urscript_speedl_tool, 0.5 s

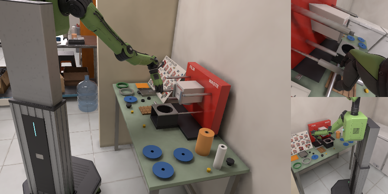R 152 632 1374, 18 97 19, 26 14 -96, 17, tips 17 25 107, 17 69 108, 6 45 70, -10 42 61. Base. Camera 775, 3 44 90, 100 -8 0

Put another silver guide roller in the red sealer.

speedl(in_tool([-0.083, 0.002, -0.021, -0.18, -0.28, -0.03]), a=5)
rq_move(211)
set_thumb([0.000, 0.000, 0.000])
set_index([0.000, 0.000, 0.000])
set_middle([0.000, -0.002, 0.004])
set_ring([0.000, -0.001, 0.006])
set_base([0.000, 0.000, 0.000])
